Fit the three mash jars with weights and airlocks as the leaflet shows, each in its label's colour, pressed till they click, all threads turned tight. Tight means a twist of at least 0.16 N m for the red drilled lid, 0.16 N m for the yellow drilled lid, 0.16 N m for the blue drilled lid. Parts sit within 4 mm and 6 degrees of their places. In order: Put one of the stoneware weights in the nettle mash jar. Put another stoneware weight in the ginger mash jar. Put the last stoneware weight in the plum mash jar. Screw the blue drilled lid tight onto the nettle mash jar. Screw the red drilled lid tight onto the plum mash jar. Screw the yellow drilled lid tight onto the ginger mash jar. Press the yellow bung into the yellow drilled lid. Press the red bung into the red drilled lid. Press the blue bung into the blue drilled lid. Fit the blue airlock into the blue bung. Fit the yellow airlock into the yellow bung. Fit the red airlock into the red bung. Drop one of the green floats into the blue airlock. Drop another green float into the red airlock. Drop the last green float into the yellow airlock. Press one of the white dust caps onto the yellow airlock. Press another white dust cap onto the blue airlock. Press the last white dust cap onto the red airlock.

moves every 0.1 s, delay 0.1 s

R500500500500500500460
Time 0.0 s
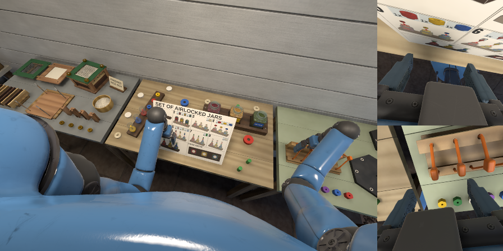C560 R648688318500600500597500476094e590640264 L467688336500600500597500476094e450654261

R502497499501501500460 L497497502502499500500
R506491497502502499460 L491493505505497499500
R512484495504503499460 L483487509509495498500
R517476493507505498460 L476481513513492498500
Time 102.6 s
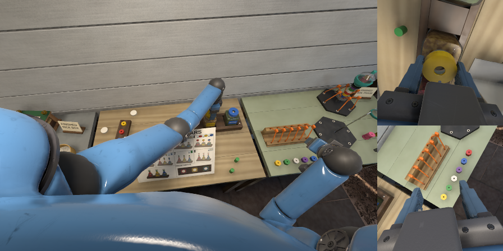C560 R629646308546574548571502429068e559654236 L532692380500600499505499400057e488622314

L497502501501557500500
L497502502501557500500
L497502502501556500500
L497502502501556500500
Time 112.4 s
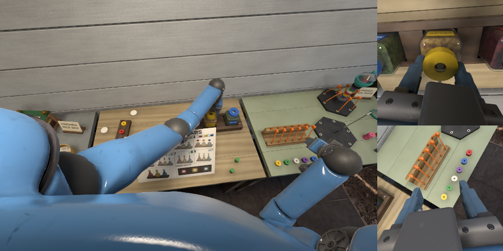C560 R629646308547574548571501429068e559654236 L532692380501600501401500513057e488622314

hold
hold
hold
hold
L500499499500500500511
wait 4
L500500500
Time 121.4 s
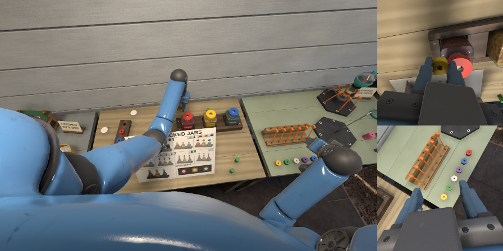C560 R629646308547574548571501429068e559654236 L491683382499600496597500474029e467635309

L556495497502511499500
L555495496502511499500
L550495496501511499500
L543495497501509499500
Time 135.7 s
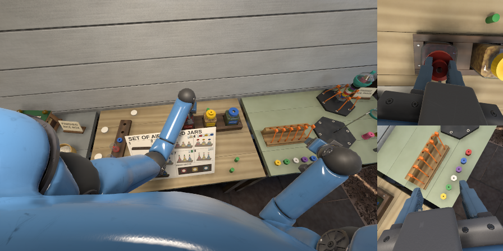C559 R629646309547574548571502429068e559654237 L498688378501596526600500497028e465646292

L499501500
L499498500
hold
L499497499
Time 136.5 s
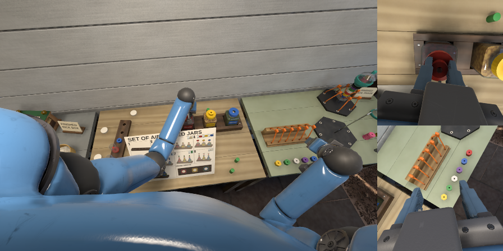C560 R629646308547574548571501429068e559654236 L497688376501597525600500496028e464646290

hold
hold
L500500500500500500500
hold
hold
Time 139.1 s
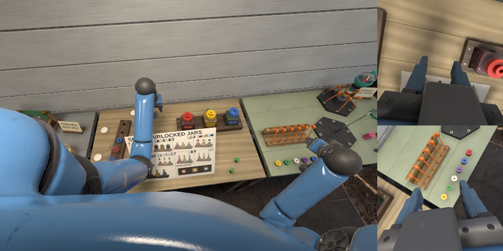C560 R629646308546574548571501429068e559654236 L452671371497597522599499515044e450649287

L445508483496492500500
L447513482495493500500
L449517481495493499500
L452522480495492499500
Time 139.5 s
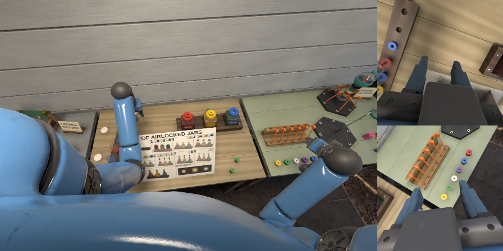C560 R629646308546574548571501429068e559654236 L427674364496599516596500527044e444650283

L454527480494493499500
L458533481494493498500
L462537482495493498500
L468539483495494499500
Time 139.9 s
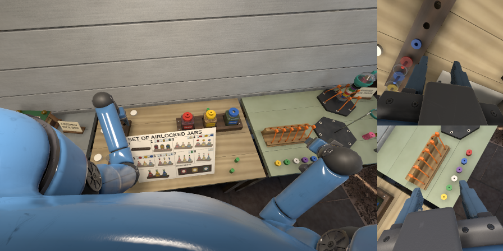C560 R629646308546574548571501429068e559654236 L406686355498600507593499537044e439650281

L474538486496494499500
L482531490497495499500
L489523493498497500500
L494514496
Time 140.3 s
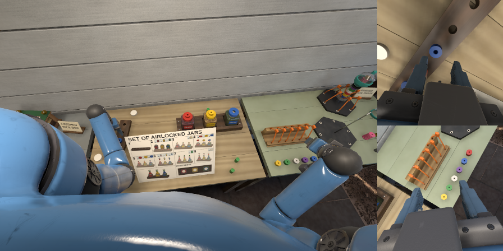C560 R629646308547574548571501429068e559654236 L395702349500600501589500546044e436650280

L498505499500499500500
L500500500
hold
L500500500
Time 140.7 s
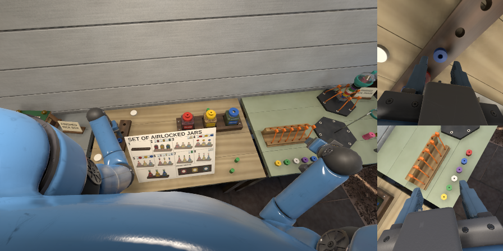C560 R629646308547574548571501429068e559654236 L393706348500600500588500547044e435650280

L500505500
L500512501
L500518501
L500520501
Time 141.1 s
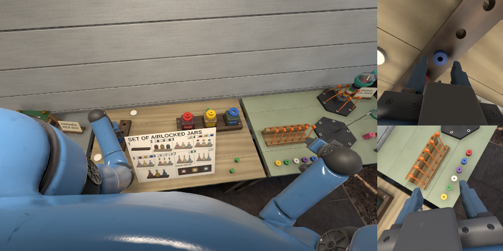C560 R629646308547574548571501429068e559654236 L393710348500600500588500547044e435650280

L500516500
L500511500
L500506500
hold
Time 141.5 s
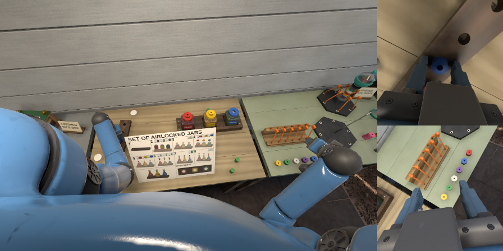C560 R629646308547574548571501429068e559654236 L393717348500600500588500547044e435649281

hold
L500500500500500500474
hold
hold
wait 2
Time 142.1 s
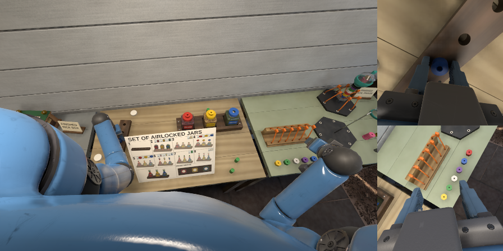C560 R629646308547574548571501429068e559654236 L393717348500600500588500547031e435649281

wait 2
L500499499
L500497499
L500494500
L500490500
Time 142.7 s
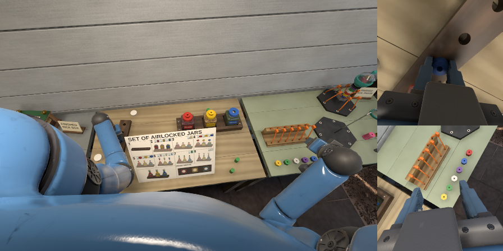C560 R629646308547574548571501429068e559654236 L393716348500600500588500547029e435650280

L501480501500501500500
L503469503
L508460509501503501500
L514454515502505502500
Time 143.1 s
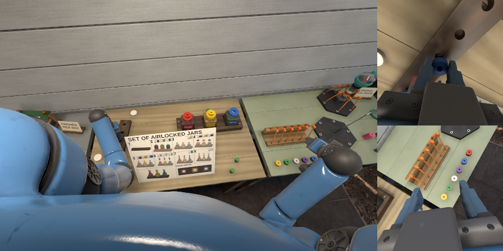C560 R629646308547574548571501429068e559654236 L394707349500600500589500546029e435650280

L520454521503507502500
L525457524504509501500
L531463525504510501500
L536469526504511501500
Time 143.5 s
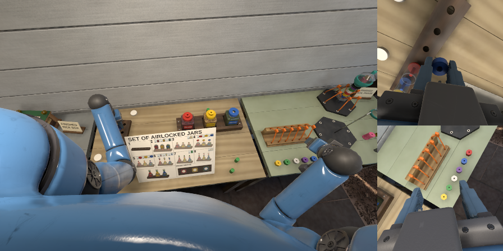C560 R629646308547574548571501429068e559654236 L402687358497600505593501537029e437649284

L542476525504511501500
L548483522503512500500
L551489519502512500500
L552494516502512500500
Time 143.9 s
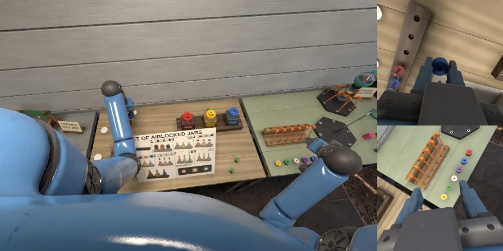C560 R629646308547574548571501429068e559654236 L421676368497599511598501520029e441647290

L554497513501512499500
L554498512500511499500
L554497511500511500500
L555497509499512500500
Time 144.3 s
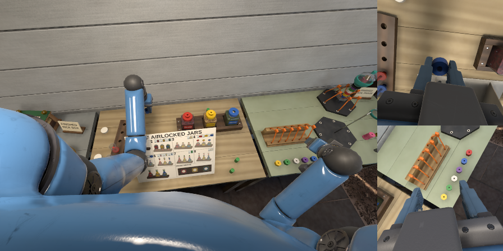C560 R629646308547574548571501429068e559654236 L448674375499599513600501500029e450646294

L555497507498512499500
L555497506498511499500
L555497503498511500500
L555497501498512500500
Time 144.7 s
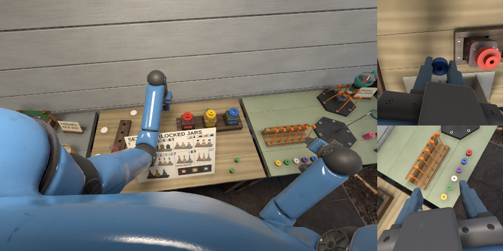C560 R629646308547574548571501429068e559654236 L469673378501599510599501484029e456644298

L555498500497512500500
L555498499496512501500
L551498498497511501500
L546498497497509501500
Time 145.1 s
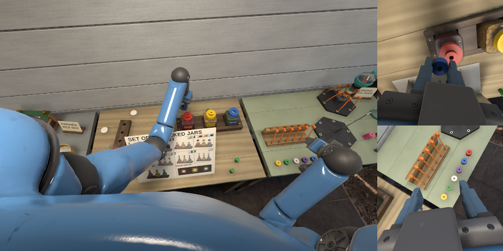C560 R629646308547574548571501429068e559654236 L494672378501600505594501466029e467639304

L537498497497508500500
L527498498498506500500
L515499498499503500500
L505499499
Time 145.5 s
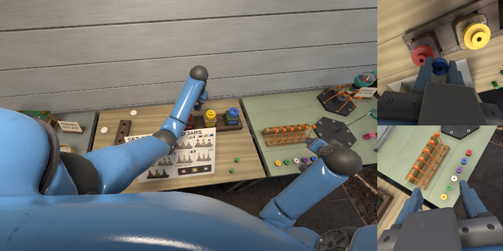C560 R629646308547574548571501429068e559654236 L512672377500600501589501454029e476633308

hold
hold
hold
hold
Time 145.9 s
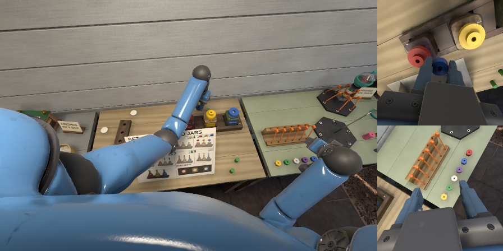C560 R629646308547574548571501429068e559654236 L513672377500600501589500454029e477633308

B501499499
B505494491
B513485477
B520475465
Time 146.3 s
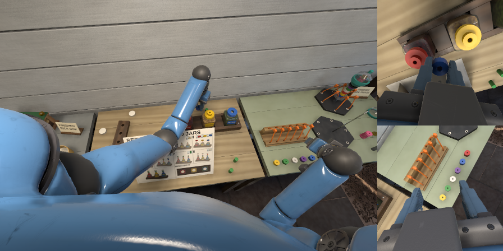C560 R630646308547574548571501429068e560654237 L513671377501600501589500454029e477633308

B524470458
B524469457
B522473461
B516480472
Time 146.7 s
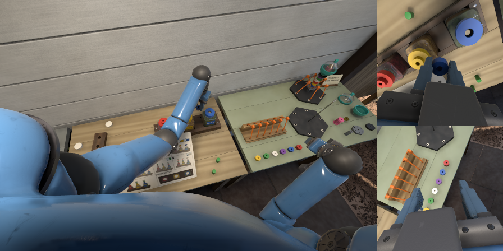C560 R628647308546575548571501429068e555653235 L512672376500600501589501454029e472633305

B507491486
hold
hold
hold
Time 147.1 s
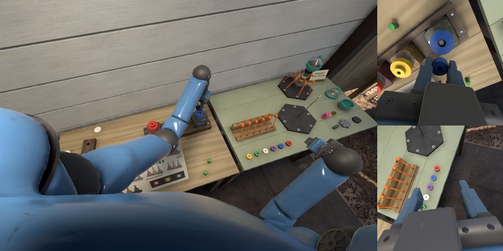C560 R629646308546574548571502429068e559654236 L513672377500600501589500454029e477633309

hold
hold
hold
hold
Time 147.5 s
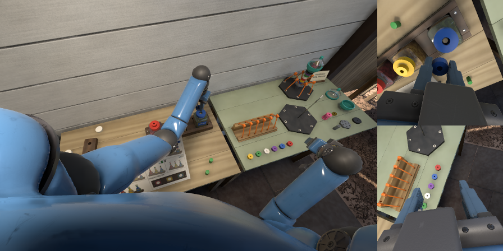C560 R629646308547574548571501429068e559654235 L512672377500600501589500454029e476633308

hold
hold
L500505502500502500500
L504512507500504500500
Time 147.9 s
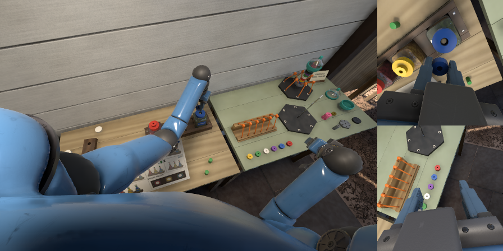C560 R629646308547574548571501429068e559654236 L513672377500600501589500454029e477633308

L507516509500504500500
L507516509499504500500
L505509505500503500500
L501502501
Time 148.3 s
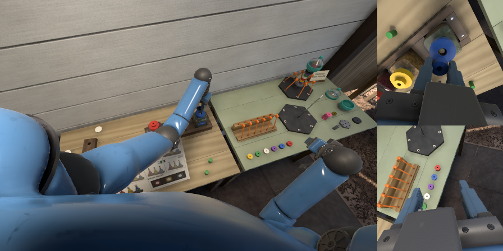C560 R629646308546574548571501429068e558654236 L515678380500600500586500448029e477631310

hold
L498499499
hold
hold
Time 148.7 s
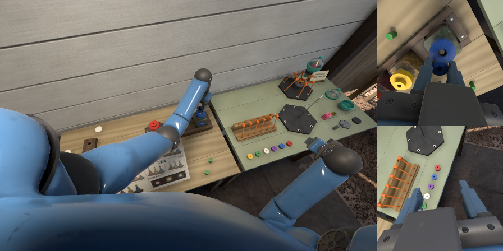C560 R629646308547574548571501429068e559654236 L515679381500600501585500448029e478631311

L501500501
L502500501
hold
hold
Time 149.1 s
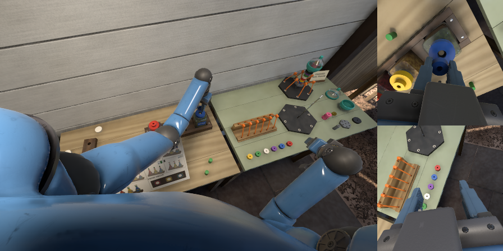C560 R629646308546574548571501429068e559654236 L515679381500600500585500448029e478630310

hold
L501507500
L503514501499500500500
L503515501
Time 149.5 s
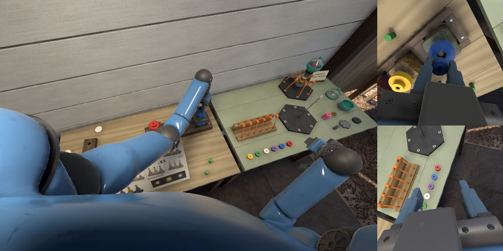C560 R629646308547574548571501429068e559654236 L516681381500600500585500448029e478630311

L502514500
L501512500
L500510500
L500510500
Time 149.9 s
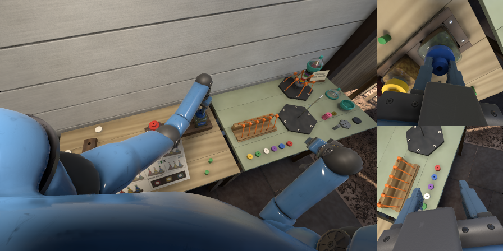C560 R629646308547574548571501429068e559654236 L517688381500600500585500448029e479630311

L499511499
L499517499
L499522499
L499522499499500500500
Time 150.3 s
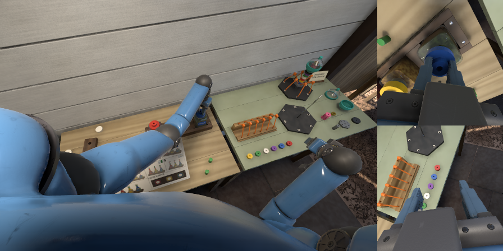C559 R629646309547574548571502429068e559654238 L517688383500600501586500448029e479630313

hold
hold
L499519499
L499512499
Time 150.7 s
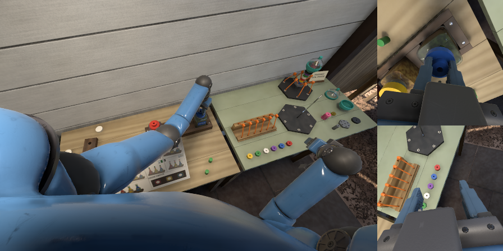C559 R629646309547574548571502429068e559654237 L517689383501600501585500448029e479630313

L499505499
L499500499
L499497499
hold
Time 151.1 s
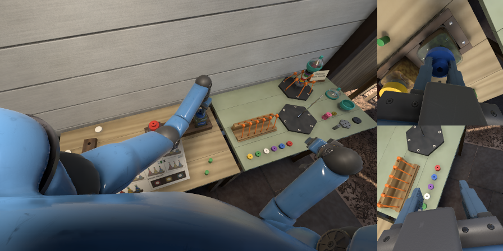C560 R629646308546574548571501429068e559654235 L516688381501600500585500448029e478630310

hold
L500497499500500500521
hold
hold
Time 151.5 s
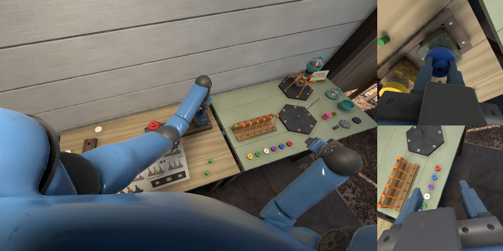C560 R629646308547574548571501429068e559654236 L517689381501600501586500448029e478631310

hold
hold
hold
L499499499
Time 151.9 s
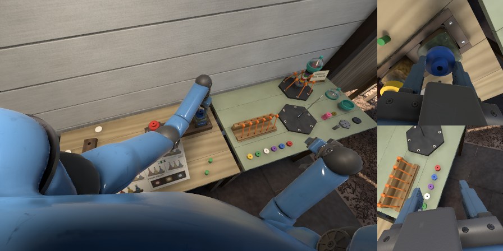C560 R629646308547574548571501429068e559654236 L517688381501600500586500448050e478630311

L500493500
L498485499
L490478494501497499500
L479476487503494498500
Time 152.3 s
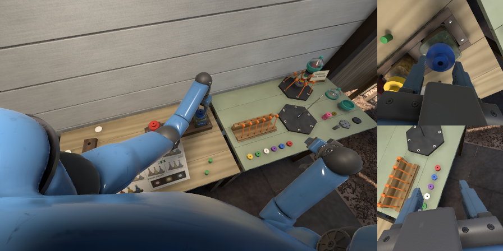C560 R629646308546574548571501429068e559654236 L515682380501600501586499450050e477632309

L465479479505491498500
L454484473506488497500
L449489471506486497500
L447493473506486498500
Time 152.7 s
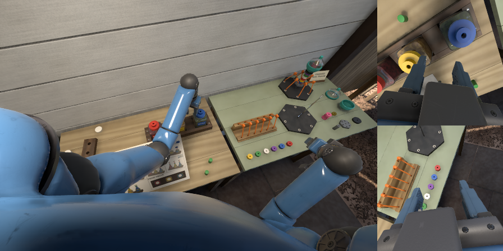C560 R629646308546574548571501429068e559654236 L497674370505599511594499465050e465644295

L446497475505486499500
L445500477504486500500
L444502478503487500500
L443503478502487500500
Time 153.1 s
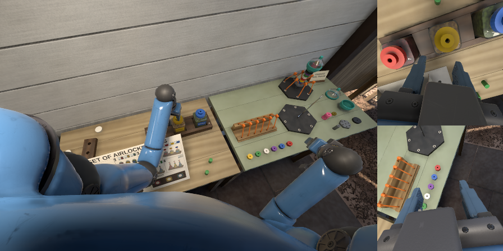C560 R629646308546574548571501429068e559654236 L476673361504598518598499483050e457650282

L442503479501486501500
L442504480500486501500
L442504479500487501500
L442503479500487501500
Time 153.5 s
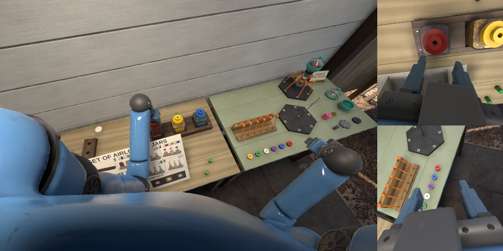C560 R629646308546574548571501429068e559654236 L450674351500598520600499503050e450653270

L443501478500487501500
L444501476500487501500
L444500475500487501500
L444500474499487500500
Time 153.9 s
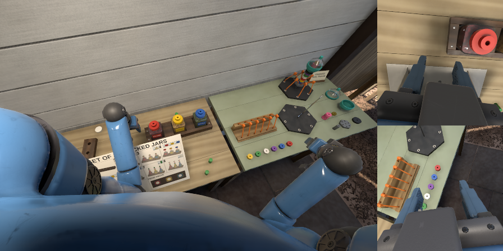C560 R629646308546574548571501429068e559654236 L425675341496598520598499522050e448654262

L445501472499487500500
L446502471500487501500
L447504469500488501500
L448506467499488501500
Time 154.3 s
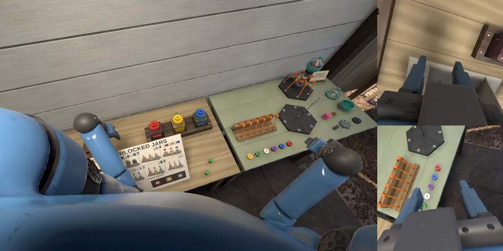C560 R629646308546574548571501429068e559654236 L402675329493598519592499540050e447654260

L450508465499487501500
L451511463500487501500
L454515461500488501500
L457517459500489501500
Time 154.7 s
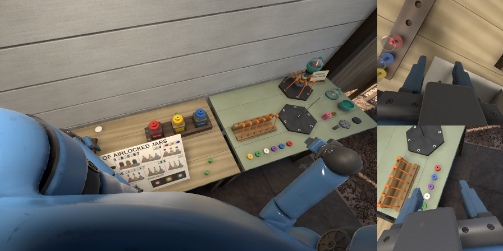C560 R629646308546574548571501429068e559654236 L380679314489598517583499556050e445654260

L461518457500489502500
L465519455500489502500
L471518456501490502500
L476516460501491502500
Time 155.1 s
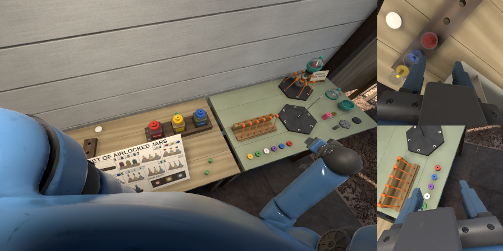C560 R629646308546574548571501429068e559654236 L364687295485598516572499569050e444654259

L484513469500494502500
L490510478500496501500
L495505488
hold
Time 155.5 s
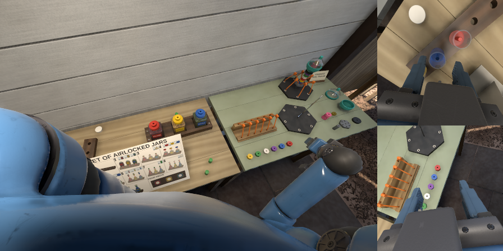C560 R629646308547574548571501429068e559654236 L358692283483597516566499575050e444654258

L499500500
hold
L500500500
hold
L500504500
